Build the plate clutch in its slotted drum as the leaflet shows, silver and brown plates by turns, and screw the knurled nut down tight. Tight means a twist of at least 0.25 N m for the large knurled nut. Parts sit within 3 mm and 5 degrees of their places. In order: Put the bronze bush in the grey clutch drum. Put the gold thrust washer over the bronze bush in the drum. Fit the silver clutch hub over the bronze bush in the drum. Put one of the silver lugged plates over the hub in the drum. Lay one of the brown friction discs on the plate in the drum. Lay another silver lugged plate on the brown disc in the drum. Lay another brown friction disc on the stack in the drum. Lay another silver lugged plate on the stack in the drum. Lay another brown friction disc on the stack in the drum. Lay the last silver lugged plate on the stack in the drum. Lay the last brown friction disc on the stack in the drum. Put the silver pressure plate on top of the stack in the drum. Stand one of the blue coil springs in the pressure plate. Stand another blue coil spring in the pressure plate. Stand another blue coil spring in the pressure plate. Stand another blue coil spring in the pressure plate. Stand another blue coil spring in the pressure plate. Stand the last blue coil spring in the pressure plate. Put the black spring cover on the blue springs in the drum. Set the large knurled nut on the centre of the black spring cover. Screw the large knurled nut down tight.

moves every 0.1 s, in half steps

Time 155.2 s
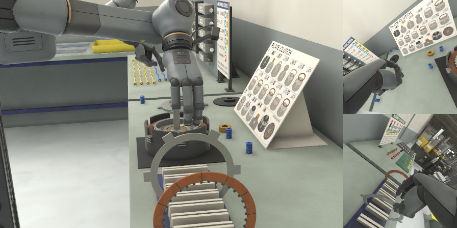C517 R505562458500600500509500400020t517529623i525566625m506566624r487541567e417503452 L473568614500600500414500448000t535422595i530390621m506460565r487462559e430488682

hold
hold
R500500500
hold
R500502500
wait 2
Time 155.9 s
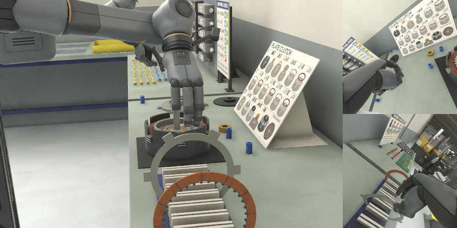C517 R505562458500600500509500400020t517529623i525566625m506566624r487541567e417503452 L473568614500600500414500448000t535422595i530390621m506460565r487462559e430488682

R501516498
R502532496
R502534496
R501528498
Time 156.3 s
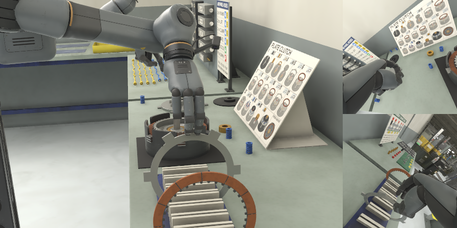C517 R506567457500600500509500400020t517529623i525566625m506566624r487541567e418503452 L473568614500600500414500448000t535422595i530390621m506460565r487462559e430488682

R498524499
R497520501
R500512500
hold
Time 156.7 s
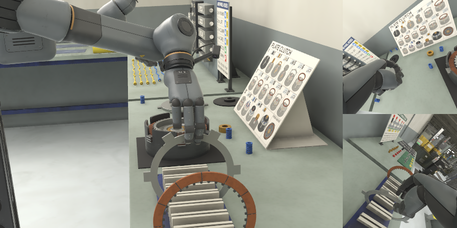C517 R506572457500600500509500400020t517529623i525566625m506566624r487541567e419503452 L473568614500600500414500448000t535422595i530390621m506460565r487462559e430488682

hold
R499500502
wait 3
Rt500503500i500495500m500495500
hold
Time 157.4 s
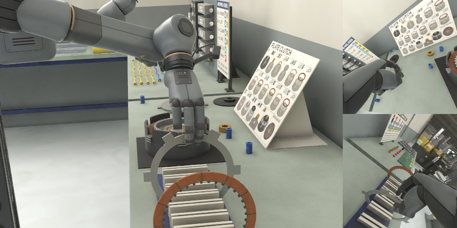C517 R506572457500600500509500400018t517529623i525564625m506564624r487541567e419503452 L473568614500600500414500448000t535422595i530390621m506460565r487462559e430488682

Rt500503501i499494500m500495500
Rt500503501i499494500m500495500
Rt500504500i499494500m500495500
Rt500506500i499494500m500495500
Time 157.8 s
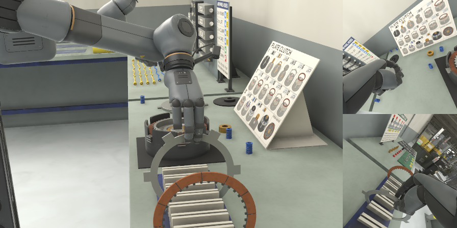C517 R506572457500600500509500400007t517534624i524557625m506557625r487541567e419503452 L473568614500600500414500448000t535422595i530390621m506460565r487462559e430488682

Rt500506500i499495500m500495500
Rt500505500m500495500
Rt501507498i500495498m500497499
Rt503523490i499487494m500491494r500500497
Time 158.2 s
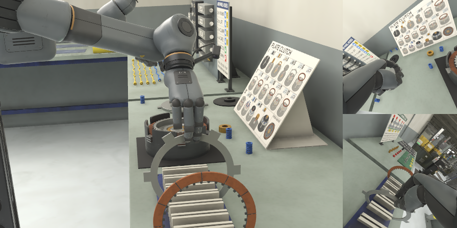C517 R506572457500600500509500400000t517537624i524553626m506553625r487541567e419503452 L473568614500600500414500448000t535422595i530390621m506460565r487462559e430488682

Rt505536480i498481490m500485489
Rt506539477i498478489m500483489r500500497
R500498500i498477489m500482489r500500497
Rt507537478r500500497
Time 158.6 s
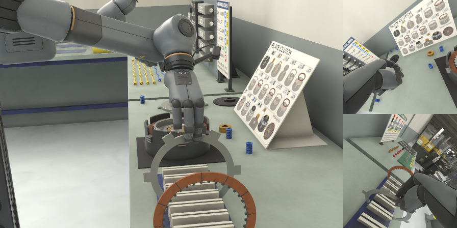C517 R506572457500600500509500400000t516540623i524553625m506553624r487541563e419503452 L473568614500600500414500448000t535422595i530390621m506460565r487462559e430488682

Ri498477488r500500497
Rr500500497
R500496500
Rr500501497
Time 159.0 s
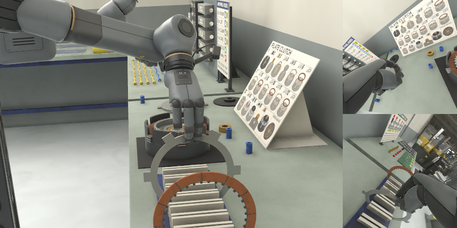C517 R506572457500600500509500400000t516540623i524552625m506553624r487541559e419503452 L473568614500600500414500448000t535422595i530390621m506460565r487462559e430488682

hold
hold
R499476502r500501499
R499452502e489500500
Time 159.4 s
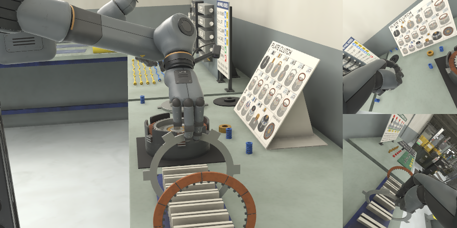C517 R506571457500600500509500400000t516540623i524552625m506553624r487542557e419503452 L473568614500600500414500448000t535422595i530390621m506460565r487462559e430488682

R499430502503500499500e486502496
R499418508507498499500e486508496
R500434529519496502500
R500460548531492505500
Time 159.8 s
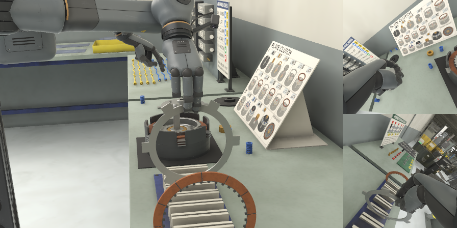C517 R506555460500600507511507401000t516540623i524552625m506553624r486542556e416505451 L473568614500600500414500448000t535422595i530390621m506460565r487462559e430488682

R501478555536490508500
R499486556537490506500
R500490555537490506500
R498494554536490508500e510510502
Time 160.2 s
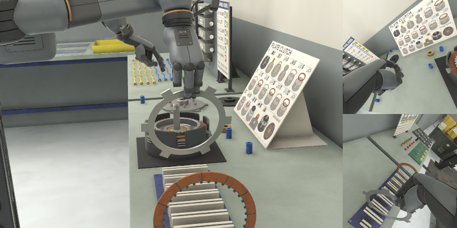C517 R506552473494594533517534407000t516540623i524552625m506553624r486542556e417510452 L473568614500600500414500448000t535422595i530390621m506460565r487462559e430488682

R497494551536490508500
R497494551536490508500
R497496551535490509500
R496498553534490511500
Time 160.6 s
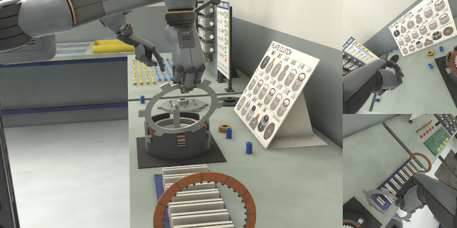C517 R505551485485582556521558421000t516540623i524552625m506553624r486542556e419512452 L473568614500600500414500448000t535422595i530390621m506460565r487462559e430488682

R493496554537488510500
R493496554537488510500
R492498556534488511500
R493500560534488513500
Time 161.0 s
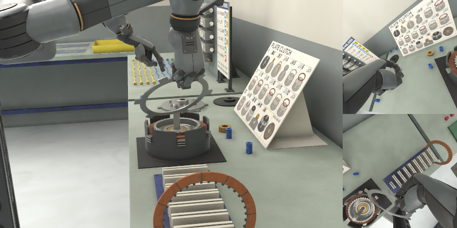C517 R503550497475565572522576438000t516539623i524552625m506553624r486542556e422516453 L473568614500600500414500448000t535422595i530390621m506460565r487462559e430488682

R494500563533488515500
R496502566533488515500
R501504571533486515500
R507508578533486515500
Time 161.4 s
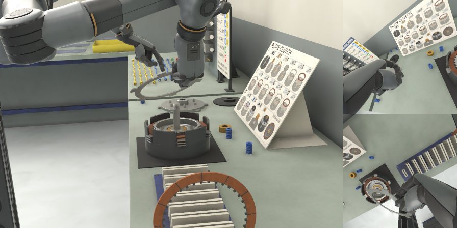C517 R502550513460540583517592464000t516539623i524552625m506553624r486542556e429519456 L473568614500600500414500448000t535422595i530390621m506460565r487462559e430488682

R517514584532486517500
R526520588532484517500t508538478m500483490
R534532590529484518500
R536544586526486516500
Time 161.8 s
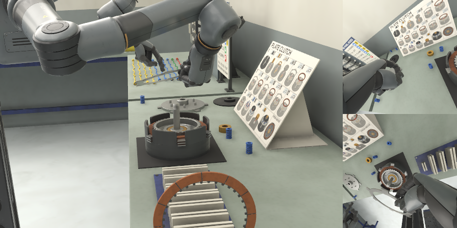C517 R506553532447515583508599488000t516539623i524552625m506552623r486542556e444527464 L473568614500600500414500448000t535422595i530390621m506460565r487462559e430488682

R524556559517492512500
R510566526508496506500
R500564504
R498554499
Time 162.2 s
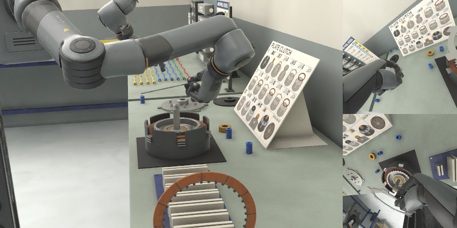C517 R510566540442505581503600496000t517539623i524552625m506552623r486542556e450536472 L473568614500600500414500448000t535422595i530390621m506460565r487462559e430488682

R498532499
hold
hold
hold
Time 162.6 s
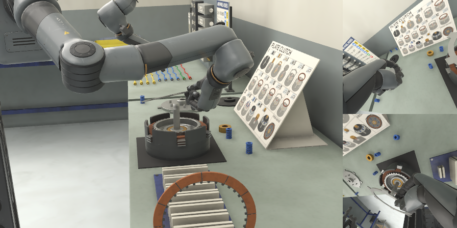C517 R510570540442505581503600496000t517539623i524552625m506552623r486542556e449537473 L473568614500600500414500448000t535422595i530390621m506460565r487462559e430488682

hold
Ri498477488m500484491
hold
R500498500502500501500
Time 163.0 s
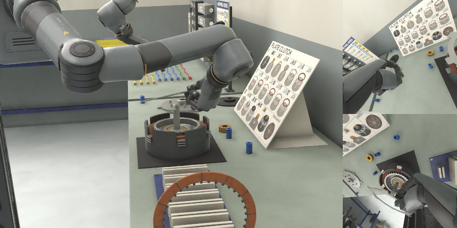C517 R510570540442505582503600496000t517539623i524552625m506552623r486542556e449537473 L473568614500600500414500448000t535422595i530390621m506460565r487462559e430488682

hold
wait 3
R499500502
hold
R498500499
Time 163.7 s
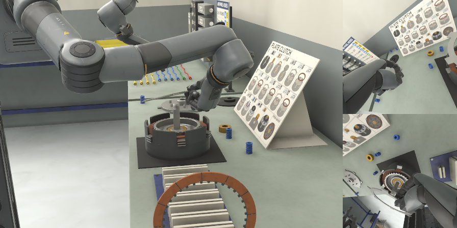C517 R510570540442505582503600496000t517539623i524552625m506552623r486542556e449537473 L473568614500600500414500448000t535422595i530390621m506460565r487462559e430488682

hold
hold
hold
R501520503498502499500
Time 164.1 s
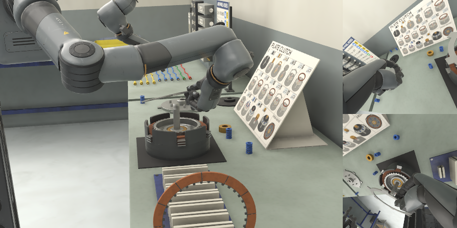C517 R510571540443505582503600496000t517539623i524552625m506552623r486542556e449537473 L473568614500600500414500448000t535422595i530390621m506460565r487462559e430488682

R501540503496504498500
R501548503495504498500
R501544503495502496500
R498536504
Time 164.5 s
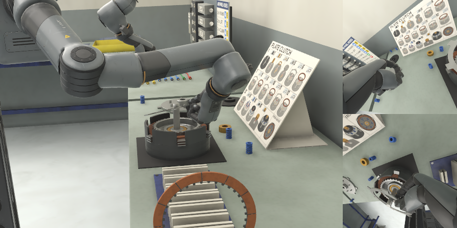C517 R510580540444510583505600492000t517539623i524552625m506552623r486542556e449540474 L473568614500600500414500448000t535422595i530390621m506460565r487462559e430488682

R497526501
R500518500498502499500
R500514500493502497500
R500510500485500489500t508539477m500485492
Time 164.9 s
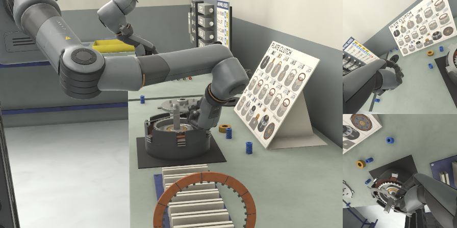C517 R510586540445515582508599487000t517539623i524552625m506552623r486542556e448541474 L473568614500600500414500448000t535422595i530390621m506460565r487462559e430488682

R502510496479500484500
R502510495473500481500
R503508493470500478500
R502506495469500477500
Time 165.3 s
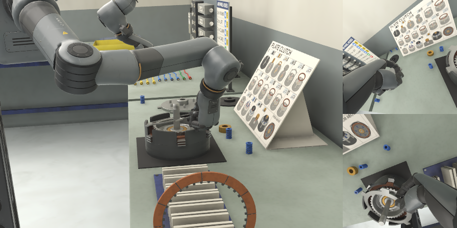C517 R511589539449539576523592468000t517540623i524552625m506553624r486542556e447538471 L473568614500600500414500448000t535422595i530390621m506460565r487462559e430488682

R502506495470500478500
R503504497470500478500t508537478i498476487m500483490
R502504496469500477500
R501504498469500477500
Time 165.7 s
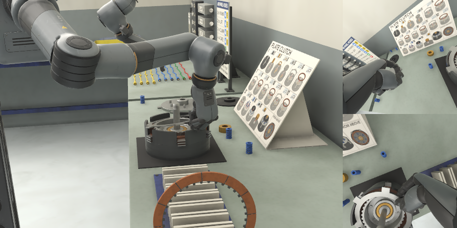C517 R511591539457564564537577448000t517541622i524554625m506554625r486542556e447534469 L473568614500600500414500448000t535422595i530390621m506460565r487462559e430488682

R501504498470502480500
R502502496473502481500t508536479i498474486m500482488
R503502497481500485500
R503502497488500492500t507535480i498472485m500481488
